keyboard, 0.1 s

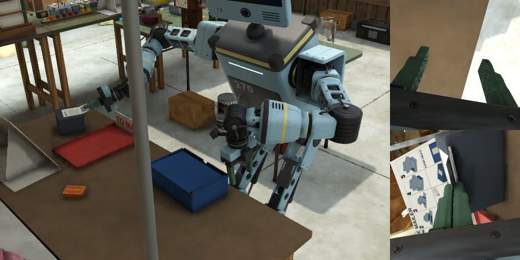R -493 873 1815, -90 27 -36, 25 96 10, 0. L 128 823 1203, 11 99 8, 76 -13 64, 65. Base. Camera 956, -1 48 88, 100 2 0

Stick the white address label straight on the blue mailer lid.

R> d1 r1 x1
